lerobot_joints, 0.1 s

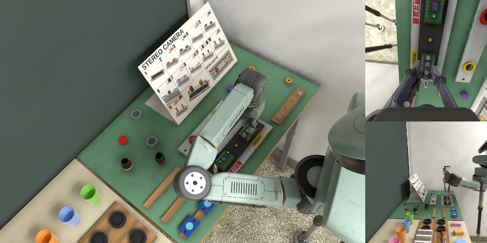R joints -30 105 68 130 64 96 -4, 484 -210 922, 0 0 -100, 98 -18 0, 23. Torso joints 589. Base. Camera 323 447 2007, 30 -45 -84, -91 -40 -11
{"j1.pos": -29.7, "j2.pos": 105.1, "j3.pos": 68.2, "j4.pos": 129.8, "j5.pos": 64.5, "j6.pos": 96.4, "j7.pos": -3.8, "grip.pos": 19, "t1.pos": 588.6, "forward.pos": 0.0, "left.pos": 0.0, "turn_left.pos": 0.0}

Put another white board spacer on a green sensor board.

{"j1.pos": -23.9, "j2.pos": 109.6, "j3.pos": 69.1, "j4.pos": 128.1, "j5.pos": 61.9, "j6.pos": 93.4, "j7.pos": -16.7, "grip.pos": 23, "t1.pos": 588.6, "forward.pos": 0.0, "left.pos": 0.0, "turn_left.pos": 0.0}
